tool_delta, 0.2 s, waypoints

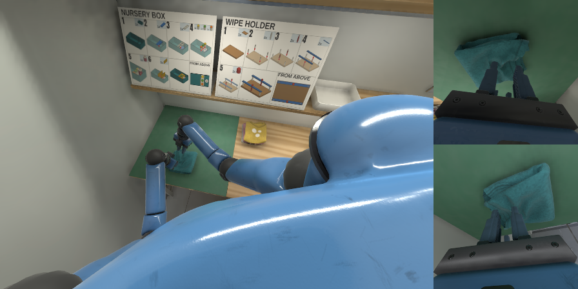R -212 772 401, -27 95 -18, 85 14 -51, 23. L -251 773 318, 3 96 29, -87 -12 48, 32. Base. Camera 856, 0 87 49, 100 0 0

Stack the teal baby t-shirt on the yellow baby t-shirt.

R502517490501496517505 L497505495508498510504 B500500500
